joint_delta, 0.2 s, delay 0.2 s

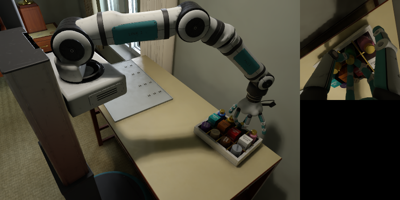R joints 31 77 55 -2 49 152, 639 -352 96, -3 -2 -100, -100 2 3, 18, tips 0 -17 145, 90 -29 145, 11 14 146, -9 14 145, -89 -29 145. Torso joints 898. Base. Camera -123 -594 799, 48 60 -64, 78 -62 0

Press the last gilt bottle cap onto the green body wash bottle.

R500498503501501499503t500498500i500499500m501502500r499501500l499500499
